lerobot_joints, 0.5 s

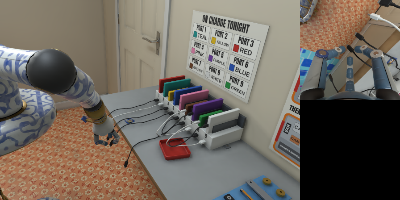R joints 66 78 49 132 -130 36 75, 419 -24 742, 29 20 -93, 94 12 32, 28, tips 0 -22 147, 19 11 147, -19 11 147. Torso joints 578. Base. Camera 198 -784 1367, 42 77 -47, 89 -46 4
{"j1.pos": 65.5, "j2.pos": 77.8, "j3.pos": 49.4, "j4.pos": 131.9, "j5.pos": -129.9, "j6.pos": 36.3, "j7.pos": 74.6, "grip.pos": 19, "thumb_x.pos": 0.0, "thumb_y.pos": -22.1, "thumb_z.pos": 146.7, "index_x.pos": 18.8, "index_y.pos": 10.9, "index_z.pos": 146.6, "middle_x.pos": -18.8, "middle_y.pos": 10.7, "middle_z.pos": 147.0, "t1.pos": 577.8, "forward.pos": 0.0, "left.pos": 0.0, "turn_left.pos": 0.0}

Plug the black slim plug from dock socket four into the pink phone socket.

{"j1.pos": 63.9, "j2.pos": 80.7, "j3.pos": 48.4, "j4.pos": 129.3, "j5.pos": -130.9, "j6.pos": 36.9, "j7.pos": 74.9, "grip.pos": 19, "thumb_x.pos": 0.0, "thumb_y.pos": -21.4, "thumb_z.pos": 146.7, "index_x.pos": 18.0, "index_y.pos": 10.2, "index_z.pos": 146.6, "middle_x.pos": -18.9, "middle_y.pos": 10.7, "middle_z.pos": 147.0, "t1.pos": 577.9, "forward.pos": 0.0, "left.pos": 0.0, "turn_left.pos": 0.0}
